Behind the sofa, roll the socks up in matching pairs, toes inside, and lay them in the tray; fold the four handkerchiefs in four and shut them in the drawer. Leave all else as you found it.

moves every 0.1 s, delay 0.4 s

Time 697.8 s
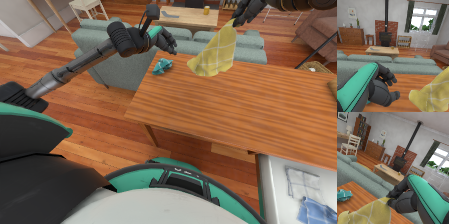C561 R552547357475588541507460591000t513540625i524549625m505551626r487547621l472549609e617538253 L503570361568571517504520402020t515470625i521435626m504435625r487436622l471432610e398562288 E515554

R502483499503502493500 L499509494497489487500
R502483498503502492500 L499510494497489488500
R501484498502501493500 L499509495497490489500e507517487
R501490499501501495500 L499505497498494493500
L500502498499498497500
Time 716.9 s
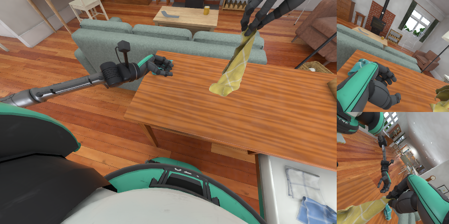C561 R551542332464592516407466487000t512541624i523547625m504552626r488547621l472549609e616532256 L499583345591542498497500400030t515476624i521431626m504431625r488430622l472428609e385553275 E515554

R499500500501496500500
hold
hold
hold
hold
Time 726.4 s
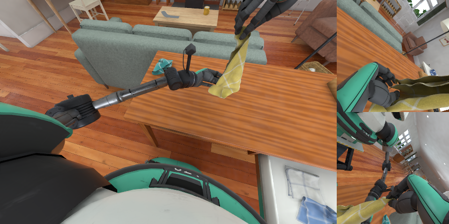C561 R548544332459591510415466460000t511541624i523547625m504552626r488547621l472549609e609533264 L555590335594517471479463409019t515470624i521436625m504436625r488436622l473437609e426580294 E515554

L501496501
hold
hold
hold
hold
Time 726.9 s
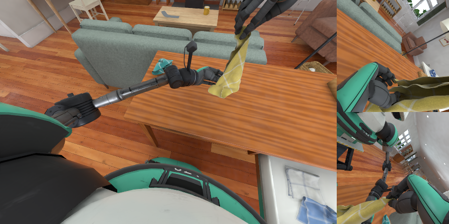C561 R548544332459591510415466460000t511541624i523547625m504552626r488547621l472549609e609533264 L556588335594517471479463409022t515472624i521435625m504435625r488434622l472432609e426579295 E515554

hold
hold
hold
hold
hold
hold
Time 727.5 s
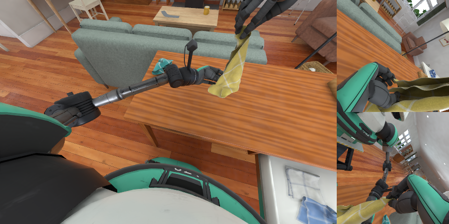C561 R548543332459591510415466460000t511541624i523547625m504552626r488547621l472549609e609533264 L556587335594517471479463409022t515472624i521435625m504435625r488434622l472432609e426578296 E515554

L499502499
L499505499
L499505498
L499503498
L499501497
L498500496
L498499495
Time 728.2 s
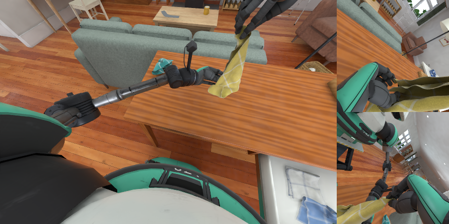C561 R548543332459591510415466460000t511541624i523547625m504552626r488547621l472549609e609533264 L555588335594517471479463409022t515472624i521435625m504435625r488434622l472432609e426579295 E515554

L498498495
L499498496
L500497496
L500497498
L500496499
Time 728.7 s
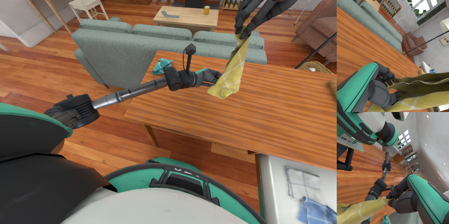C561 R548543332459591510415466460000t511541624i523547625m504552626r488547621l472549609e609533264 L555589333594517471479463409022t515472624i521435625m504435625r488434622l472432609e425580294 E515554

L500496500
L501495501
L502495502
L502495502
L501497501
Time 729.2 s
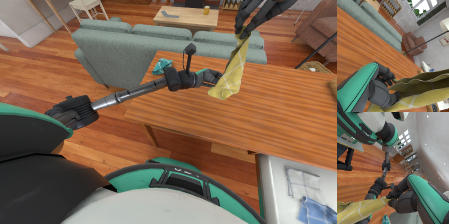C561 R548543332459591510415466460000t511541624i523547625m504552626r488547621l472549609e609533264 L554588332594517471479463409022t515472624i521435625m504435625r488434622l472432609e425580293 E515554

hold
hold
hold
Lt500496500i500504500m500505500r500505500l500505500
hold
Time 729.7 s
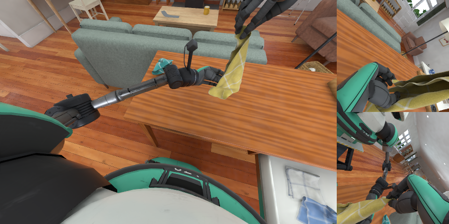C561 R548543332459591510415466460000t511541624i523547625m504552626r488547621l472549609e609533264 L555586333594517471479463409022t515472624i521435625m504435625r488434622l472432609e426579294 E515554

Li500504500m500505500r500505500l500505500
Lt500497500i500505500m500506500r500505500l500505500
Lt500497500m500506500r500505500l500505500
Lt500497500i500505500m500506500r500505500l500505500
Lt500496500i500505500m500506499r500506500l500506500
Li500505500m500506500r500505500l500506500
Lt500496500i500505500m500505500r500506500l500506500
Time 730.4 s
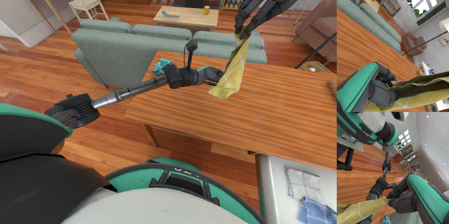C561 R548543332459591510415466460000t511541624i523547625m504552626r488547621l472549609e609533264 L555586333594517471479463409013t515468624i521439625m504440626r488440622l472438609e426579294 E515554

Lt500496500i500505500m500505500r500506500l500506500
Lt500496500i500505499
Lt500495500i499506498
Lt500494500
Lt500495498i499503499m500502499
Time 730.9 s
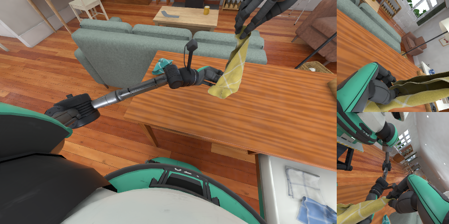C561 R548543332459591510415466460000t511541624i523547625m504552626r488547621l472549609e609533264 L555586333594517471479463409000t515463624i521447626m504450626r488448622l472447609e426579294 E515554

Lt501487495i499508497m501504498
Lt502480492i499512496m501506497
Lt502478491i499513495m501506497
hold
hold
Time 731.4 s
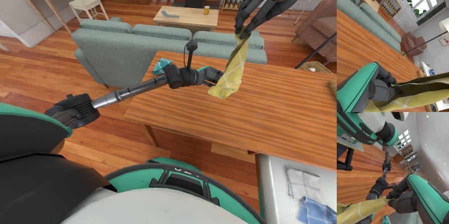C561 R548543332459591510415466460000t511541624i523547625m504552626r488547621l472549609e609533264 L555586333594517471479463409000t515462626i521448626m504452626r488453622l472451609e426579294 E515554

hold
hold
hold
hold
hold
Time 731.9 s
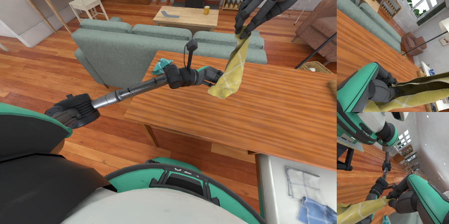C561 R548543332459591510415466460000t511541624i523547625m504552626r488547621l472549609e609533264 L555586333594517471479463409000t516461625i523449626m504454625r488453622l472451609e426579294 E515554

hold
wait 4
L489498502503499501500
L479497504506499501500
L474497505507499501500
L474497505507499501500
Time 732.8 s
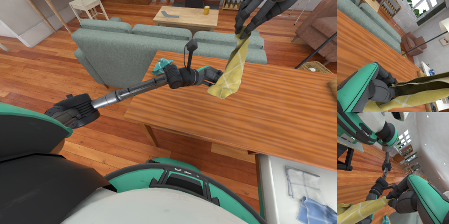C561 R548543332459591510415466460000t511541624i523547625m504552626r488547621l472549609e609533264 L555586333594517471479463409000t516461625i523449626m504454625r488453622l472451609e426579294 E515554

L474497505508499501500
L474497505508499501500e476487495
L474497505507499501500
L476497505507500501500
L485499503
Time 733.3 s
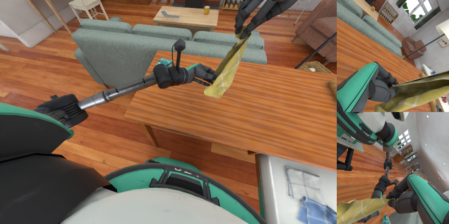C561 R548543332459591510415466460000t511541624i523547625m504552626r488547621l472549609e609533264 L544585335594522475482473406000t516461625i523449626m504454625r488453622l472451609e417577292 E515554

hold
hold
hold
hold
hold
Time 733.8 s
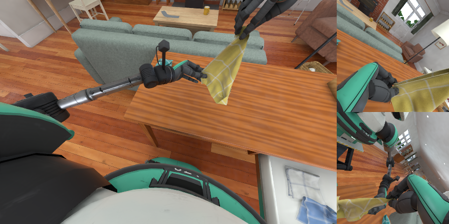C561 R548544332459591510415466460000t511541624i523547625m504552626r488547621l472549609e609533264 L533584337594526479483483403000t516461625i523448626m504454625r488453622l472451609e406571289 E515554

hold
hold
hold
hold
hold
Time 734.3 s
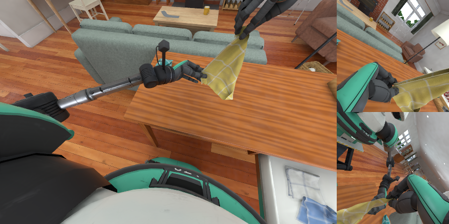C561 R548544332459591510415466460000t511541624i523547625m504552626r488547621l472549609e609533264 L533584337594526478483483403000t516461625i523448626m504454625r488453622l472451609e406571289 E515554

hold
hold
hold
hold
hold
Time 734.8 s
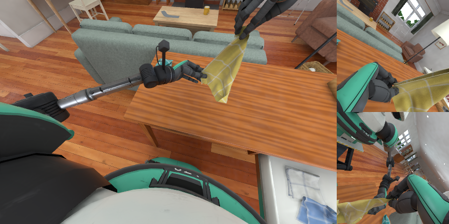C561 R548544332459591510415466460000t511541624i523547625m504552626r488547621l472549609e609533264 L533584337594526478483483403000t516461625i523448626m504454625r488453622l472451609e406571289 E515554

hold
hold
hold
hold
hold
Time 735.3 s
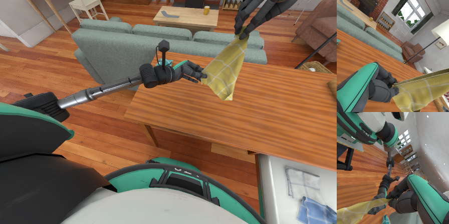C561 R548544332459591510415466460000t511541624i523547625m504552626r488547621l472549609e609533264 L533584337594526478483483403000t516461625i523448626m504454625r488453622l472451609e406571289 E515554

hold
hold
hold
hold
hold
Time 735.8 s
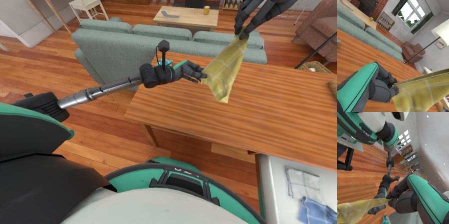C561 R548544332459591510415466460000t511541624i523547625m504552626r488547621l472549609e609533264 L533584337594526478483483403000t516461625i523448626m504454625r488453622l472451609e406571289 E515554

hold
R503499499498507501500 L495495501503501504500
R506500497497513502500 L490491502505503508500
R508500496496516503500 L489489502506505510500
R508500496496516503500e516502477 L489489502506505511500
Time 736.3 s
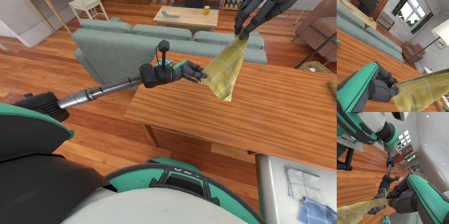C561 R548544332459591510415466460000t511541624i523547625m504552626r488547621l472549609e609533264 L533584337594526478483483403000t516461625i523448626m504454625r488453622l472451609e406571289 E515554

R508501497496517503500e516500476 L490488502506505511500
R507501497497517503500 L490487502506506511500
R506502497497516503500 L490487502506506511500
R506502497496516503500 L491487502506505510500
R506503497496517503500 L491487501506505510500
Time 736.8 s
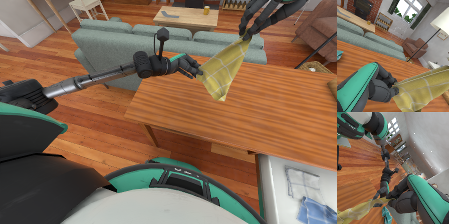C561 R551544331458590514410461483000t511541624i523547625m504552626r488547621l472549609e615534257 L528580339587542476479489403000t516461625i523448626m504454625r488453622l472451609e403562293 E515554

R505503498497517504500 L492486501506505510500
R505504498497516503500 L493485501506505511500
R504504498496516503500 L493485501506505511500
R504504498496517503500 L493485501506505510500
R504505498496517503500 L494485501506505510500
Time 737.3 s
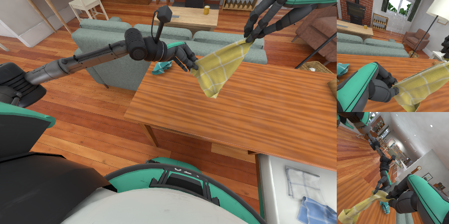C561 R554545330459589521411456510000t511541624i523547625m504552626r488547621l472549609e622535244 L524574339577559474472494404000t516461625i523448626m504454625r488453622l472451609e401552296 E515554

R503505498497516503500 L495484501506505511500t501479492
R502506498497516503500e504493481 L495484501506505511500
R502506499496517503500 L495484500506505510500
R501505499496517503500 L496484500506505510500
R500507499496517503500 L497485500506505511500
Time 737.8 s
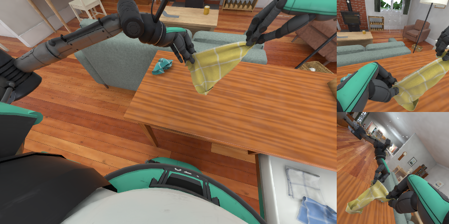C561 R556548329461588528422453542000t511541624i524548625m504552626r488547621l472549609e625535233 L519566340560576475464498407000t516461625i523448626m504454625r488453622l472451609e402546299 E515554

R500506499497516503500 L498484500506505511500
R500506499497516503500 L498484499506505510500
R499506500497515502500 L498485499505505509500e509485507
R499504500498510501500 L499490499503503506500
hold
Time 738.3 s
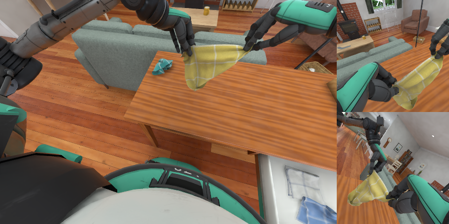C561 R556551329465588532439452563000t511541624i524548625m504552626r488547621l472549609e627533225 L517559340543588479456500410000t516460625i523447626m504454625r488453622l472451609e406541304 E515554

hold
hold
hold
hold
hold
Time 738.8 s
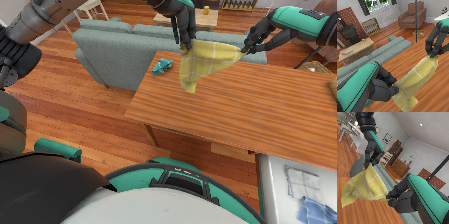C561 R556553330469588536455453576000t512541624i524548625m504552626r488547621l472549609e627532223 L516554340530594483451500413000t516460625i523447626m504454625r488453622l472451609e410536307 E515554

hold
hold
hold
hold
hold
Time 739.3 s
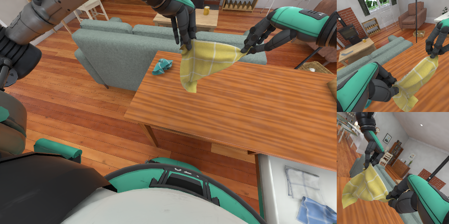C561 R556553330469588536455453576000t512541624i524548625m504552626r488547621l472549609e627531223 L516554340530594483451500413000t516460625i523447626m504454625r488453622l472451609e410536307 E515554

hold
hold
L502499500
L505499499
L506500499
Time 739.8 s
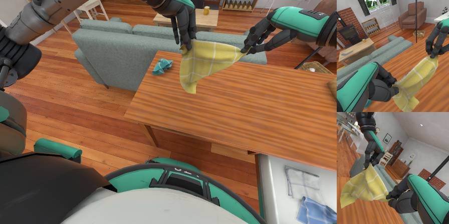C561 R556553330469588536455453576000t512541624i524548625m504552626r488547621l472549609e627531223 L516554340530594483451500413000t516460625i523447626m504454625r488453622l472451609e410536307 E515554

L506500499
hold
hold
hold
hold
hold
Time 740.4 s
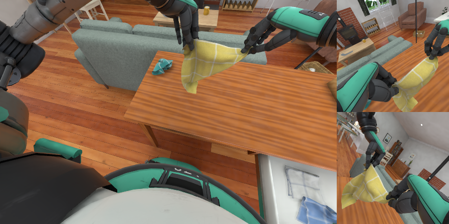C561 R556553330469588536455453576000t512541624i523547625m504552626r488547621l472549609e627531223 L518554340530594483451500413000t516460625i523447626m504454625r488453622l472451609e412536308 E515554

hold
Li499496501
hold
Li499496501
Li499496500
Li498496500
Li498496500
Li499496501
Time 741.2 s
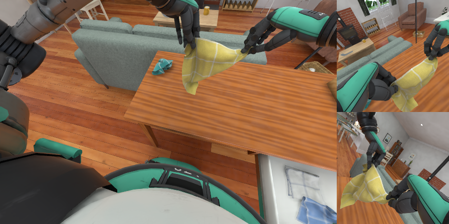C561 R556553330469588536455453576000t512541624i523547625m504552626r488547621l472549609e627532223 L518554340530594483451500413000t517454623i523440628m504453625r488453622l472451609e412536308 E515554

hold
Li500496501
Li500496500
Li500496500
Li500496500
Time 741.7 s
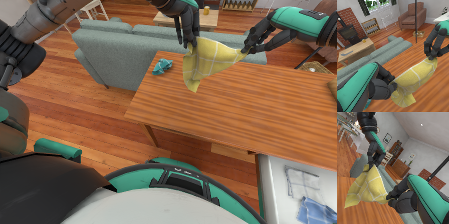C561 R556553330469588536455453576000t512541624i523547625m504552626r488547621l472549609e627532223 L518554340530594483451500413000t518449621i521435629m504454625r488453622l472451609e412536308 E515554

hold
hold
Li500496500
hold
hold
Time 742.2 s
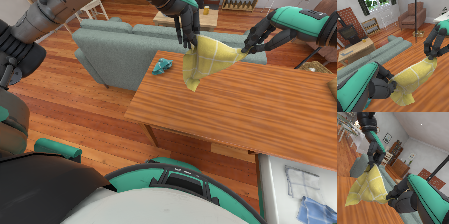C561 R556553330469588536455453576000t512541624i523547625m504552626r488547621l472549609e627532223 L518554340530594483451500413000t519445619i521430629m504455624r488453622l472451609e412536308 E515554

hold
Li500496500
Li499496500
hold
hold
Li500496500
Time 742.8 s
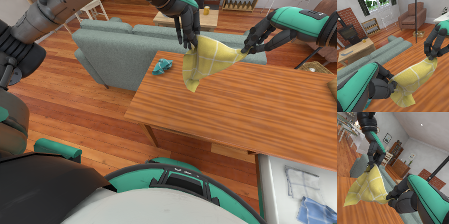C561 R556553330469588536455453576000t512541624i523547625m504552626r488547621l472549609e627532223 L518554340530594483451500413000t519444619i521429629m504455624r488453622l472451609e412536308 E515554

hold
hold
Li500496500
hold
hold
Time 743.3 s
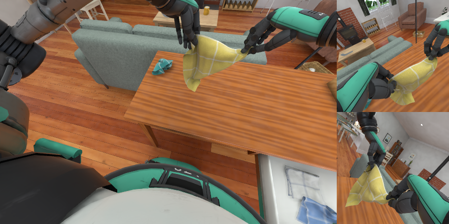C561 R556553330469588536455453576000t512541624i523547625m504552626r488547621l472549609e627532223 L518554340530594483451500413000t519443619i520427629m504456624r488453622l472451609e412536308 E515554

Li500496500
hold
Li500496500
Li500496500
Li500496500
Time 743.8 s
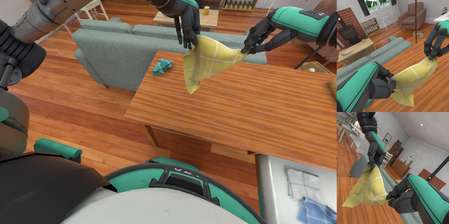C561 R556553330469588536455453576000t512541624i523547625m504552626r488547621l472549609e627532223 L518554340530594483451500413000t519443618i520424629m504456624r488453622l472451609e412536308 E515554

Li500496500
Li500496500
Li501496500
Li501496499
hold
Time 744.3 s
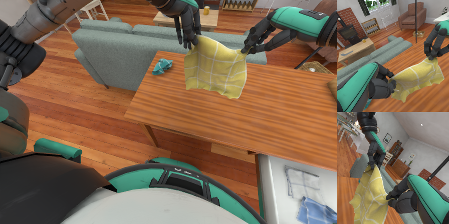C561 R556553330469588536455453576000t512541624i523547625m504552626r488547621l472549609e627532223 L518554340530594483451500413000t519443618i520418629m504456624r488453622l472451609e412536308 E515554

Li500496499
hold
Li500496499
Li500496499
hold
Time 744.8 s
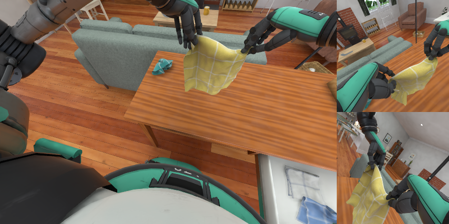C561 R556553330469588536455453576000t512541624i523547625m504552626r488547621l472549609e627532223 L518554340530594483451500413000t519443618i521413628m504456624r488453622l472451609e412536308 E515554

Li500496499
Li500497499
Li500497499
Li500498499
Li500499499
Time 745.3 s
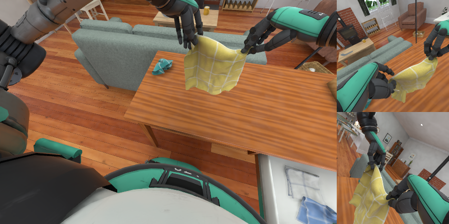C561 R556553330469588536455453576000t512541624i523547625m504552626r488547621l472549609e627532223 L518554340530594483451500413000t519443618i521408627m504456624r488453622l472451609e412536308 E515554

Li500501500
Li500502500
Li500503500
Li500502500
Li500502500
